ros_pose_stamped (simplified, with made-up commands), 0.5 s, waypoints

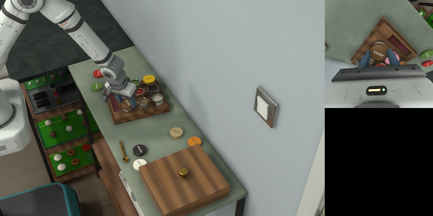R 553 -61 67, 20 17 -97, -68 73 -1, 49. Base. Camera 319 -1281 1186, 22 70 -68, 94 -33 -4
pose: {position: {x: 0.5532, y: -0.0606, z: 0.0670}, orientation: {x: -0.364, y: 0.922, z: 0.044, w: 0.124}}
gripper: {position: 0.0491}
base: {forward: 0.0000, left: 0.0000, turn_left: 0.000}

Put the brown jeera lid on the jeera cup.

pose: {position: {x: 0.5525, y: -0.0618, z: 0.0573}, orientation: {x: -0.363, y: 0.922, z: 0.044, w: 0.125}}
gripper: {position: 0.0373}
